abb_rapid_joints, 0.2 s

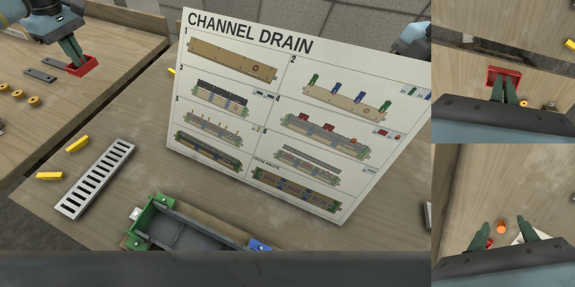R joints 142 58 -108 86 -78 91 -79, 551 -402 119, -1 2 -100, -96 -27 1, 59. L joints 125 29 -84 39 86 -97 -104, 683 369 109, 0 0 -100, -92 40 0, 5. Torso joints 347. Base. Head 0 56. Camera 205 0 415, 56 0 -83, 0 -100 0
T_ROB_R: MoveAbsJ [141.6,57.8,-107.6,86.2,-77.9,90.6,-78.8], vmax, fine, tool0;
T_ROB_R: g_MoveTo 59.0;
T_ROB_L: MoveAbsJ [124.9,29.5,-84.2,39.2,85.8,-97.4,-104.1], vmax, fine, tool0;
T_ROB_L: g_MoveTo 4.6;
Set_torso [346.6];
Set_base [0.0,0.0,0.0];
Set_head [0.0,56.0];

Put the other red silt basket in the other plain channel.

T_ROB_R: MoveAbsJ [140.4,54.7,-106.8,84.8,-76.2,89.1,-67.6], vmax, fine, tool0;
T_ROB_R: g_MoveTo 51.0;
T_ROB_L: MoveAbsJ [124.9,29.5,-84.2,39.2,85.9,-97.4,-104.1], vmax, fine, tool0;
T_ROB_L: g_MoveTo 0.0;
Set_base [-0.1,0.3,0.0];
Set_head [-0.1,56.0];
